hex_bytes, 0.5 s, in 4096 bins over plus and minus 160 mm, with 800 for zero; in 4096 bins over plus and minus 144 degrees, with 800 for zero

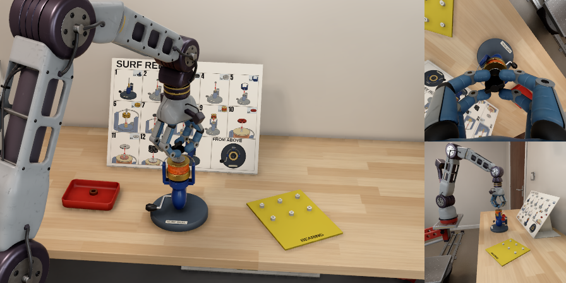R -72 770 1292, -1 100 1, -75 0 -66, 13, tips 19 -15 130, 18 14 131, -18 13 131, -18 -15 131. Camera 952, 1 50 87, 100 -1 0

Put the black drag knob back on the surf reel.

81880082A8018007FCFFF800800800800800800800800800800800800
